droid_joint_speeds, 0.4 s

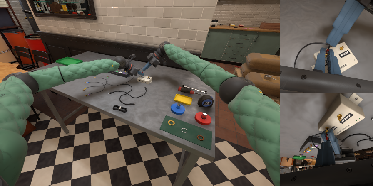R joints 85 4 -76 51 115 -77 -78, 952 227 87, -21 64 -74, -87 -46 -15, 0. L joints 81 54 -84 95 -86 35 -11, 943 242 48, 55 -60 -58, -73 -68 1, 7. Torso joints 569. Camera 150 30 464, 77 22 -59, 28 -96 0

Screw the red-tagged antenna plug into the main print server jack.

[0.00, 0.00, 0.00, 0.01, 0.00, 0.00, 0.01, 1.00, -0.28, -0.21, 0.51, -0.53, 1.08, 0.92, -1.75, 1.00, 0.000]
